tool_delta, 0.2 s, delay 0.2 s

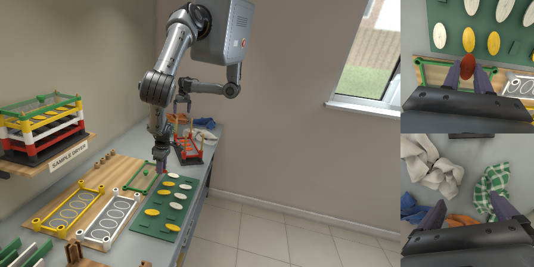R -72 564 1535, 0 100 0, -90 0 -45, 94. L -121 648 927, 0 100 0, -26 0 -97, 31. Base. Camera 1546, 5 43 90, 99 -11 0

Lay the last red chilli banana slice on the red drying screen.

R500500500 L483401485500500483499 B500500500
